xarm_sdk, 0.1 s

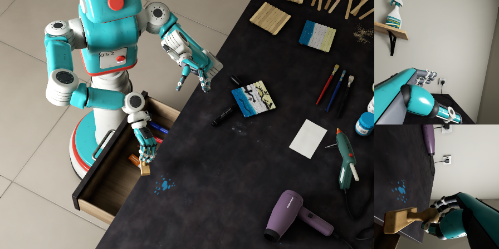R 476 2 211, 49 -32 -81, 81 50 30, 20, tips 10 14 83, 15 45 84, 2 44 84, -8 36 80, -19 37 72. L 428 141 444, 87 -43 -23, -49 -78 -39, 63, tips 10 8 81, 14 -69 82, 3 -70 83, -8 -70 80, -19 -69 68. Camera 1265 -223 1768, -47 21 -86, 30 95 6
right.set_servo_cartesian([475.9, 2.0, 210.5, 160.0, 30.2, 111.4])
right.set_gripper_position(270)
right.move_thumb(10.2, 14.4, 82.7)
right.move_index(14.6, 44.8, 83.8)
right.move_middle(2.2, 44.0, 83.6)
right.move_ring(-8.3, 35.6, 79.8)
right.move_little(-18.6, 37.2, 71.9)
left.set_servo_cartesian([428.1, 141.1, 444.5, -119.9, -63.1, -89.4])
left.set_gripper_position(850)
left.move_thumb(9.9, 7.6, 81.4)
left.move_index(13.9, -69.4, 82.1)
left.move_middle(2.6, -69.7, 82.7)
left.move_ring(-8.3, -70.2, 80.2)
left.move_little(-18.6, -68.6, 67.6)

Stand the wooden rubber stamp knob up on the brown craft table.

right.set_servo_cartesian([474.7, 24.4, 211.8, 160.0, 29.5, 120.9])
right.set_gripper_position(70)
right.move_thumb(11.0, 24.1, 80.9)
right.move_index(14.1, 38.8, 82.5)
right.move_middle(2.4, 40.5, 82.5)
right.move_ring(-8.3, 35.5, 79.8)
right.move_little(-18.5, 37.1, 72.0)
left.set_servo_cartesian([428.1, 141.2, 444.5, -119.7, -63.0, -89.5])
